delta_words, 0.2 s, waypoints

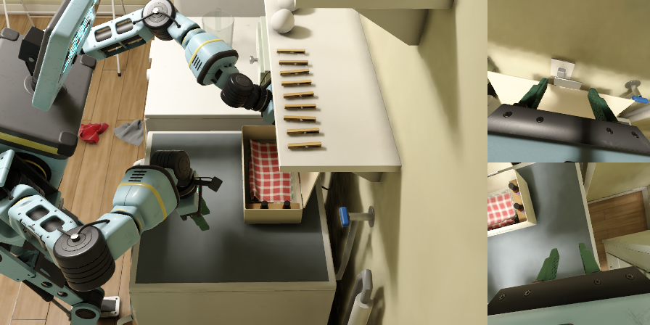R -76 1177 914, 34 94 1, 2 0 -100, 39. L 189 1095 1211, 90 43 2, 2 0 -100, 78. Base. Camera 1359, 1 73 69, 100 -2 0

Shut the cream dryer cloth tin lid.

R right 0 tipaway 0 L right 29 down 12 away 2 tipaway 0 close 3 B499500500
